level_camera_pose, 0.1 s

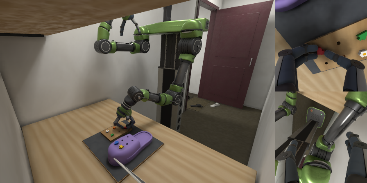R -56 -94 1102, 13 99 9, -95 9 31, 126, tips 0 -75 146, 12 74 147, -12 74 147. L -84 490 692, 0 100 0, -96 0 -27, 15, tips 0 16 129, 12 -16 131, -12 -15 131. Base. Camera 1364, 0 34 94, 100 1 0
R486477526513599509405509531126t500500500i500500500m500500500 L479623423500600500404500473015t500500500i500500500m500500500 B500500500

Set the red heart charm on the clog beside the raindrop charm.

L479619423500600500404500473012t500499500i500501499m500500499
